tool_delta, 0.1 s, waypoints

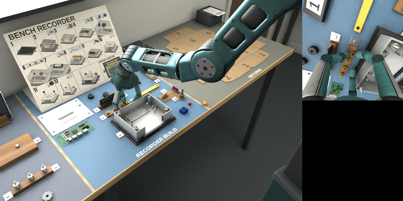R -90 663 763, 0 100 0, 53 0 -85, 41, tips 0 -18 152, 16 9 152, -44 25 153. Base. Camera 1486, 0 65 76, 100 -1 0

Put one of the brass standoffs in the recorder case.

R500500501499501499500t500500500i500499500m500500500
